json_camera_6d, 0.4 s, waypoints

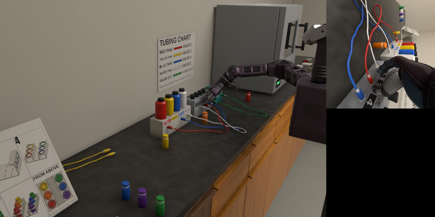R 263 -50 1761, -45 59 67, -55 40 -73, 31, tips 12 17 104, 20 61 105, 6 61 105, -8 34 52, -18 33 48. Base. Camera 653, 1 -94 -35
{"arm": {"position": [0.263, -0.050, 1.761], "rotation": [0.699, 0.700, -0.149, -0.555, 0.398, -0.730], "gripper": 0.031, "thumb": [0.012, 0.017, 0.104], "index": [0.020, 0.061, 0.105], "middle": [0.006, 0.061, 0.105], "ring": [-0.008, 0.034, 0.052], "little": [-0.018, 0.033, 0.048]}, "base": [0.000, 0.000, 0.000]}

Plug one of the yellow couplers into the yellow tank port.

{"arm": {"position": [0.264, -0.052, 1.760], "rotation": [0.699, 0.699, -0.151, -0.554, 0.397, -0.731], "gripper": 0.031, "thumb": [0.012, 0.015, 0.105], "index": [0.019, 0.065, 0.107], "middle": [0.005, 0.057, 0.104], "ring": [-0.008, 0.034, 0.056], "little": [-0.017, 0.033, 0.049]}, "base": [0.000, 0.000, 0.000]}
